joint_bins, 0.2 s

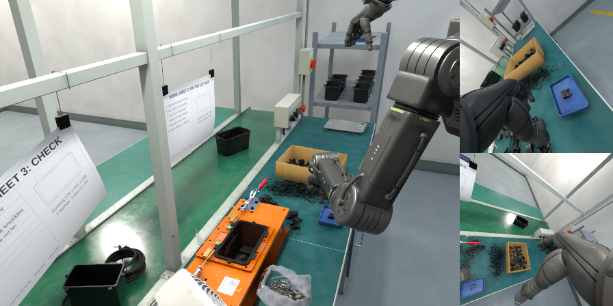R joints 139 8 -113 101 98 -67 89, 474 56 1345, 0 0 -100, 100 0 0, 81, tips 13 -10 103, 18 89 104, 3 90 105, -11 90 102, -24 88 86. L joints 0 21 -21 96 22 -52 -9, 450 162 860, 1 4 -100, -87 49 1, 23, tips 13 -15 90, 14 -63 91, 5 -37 63, -8 -34 56, -18 -33 50. Torso joints 906. Camera -404 786 1502, 86 -31 -41, -35 -93 -3

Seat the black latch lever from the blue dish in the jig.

128 128 128 128 128 128 128 255 128 128 128 128 128 128 128 128 128 128 128 128 128 128 128 146 121 110 100 144 140 104 71 128 128 128 128 128 128 128 128 128 128 128 128 128 128 128 128
